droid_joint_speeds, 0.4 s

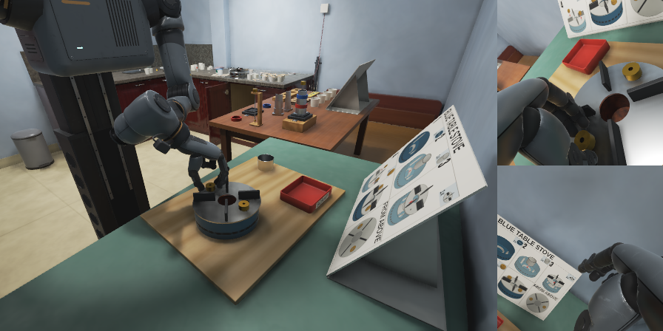R joints 111 35 -66 66 -103 90 -126, 598 69 557, 0 0 -100, 100 0 0, 96, tips 17 -13 122, 29 106 123, 6 107 125, -18 107 121. L joints 17 -2 -57 88 -22 -115 111, 443 -6 88, 0 1 -100, -52 -85 -1, 28, tips 16 -24 123, 26 -69 125, 6 -68 125, -13 -42 59. Torso joints 779. Camera 823 -386 424, -50 73 -47, 83 56 -1

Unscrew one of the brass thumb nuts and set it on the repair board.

[0.00, -0.01, 0.00, -0.01, 0.00, 0.00, 0.00, 0.00, 0.000, 0.000, 0.000, 0.000, 0.000, 0.000, 0.000, 0.000, 0.000, 0.000, 0.000, 0.000, 0.00, 0.18, -0.10, 0.23, 0.04, 0.12, -0.26, 0.70, 0.001, -0.003, 0.001, 0.000, 0.000, 0.000, 0.000, 0.000, 0.000, 0.000, 0.001, 0.009, 0.001]
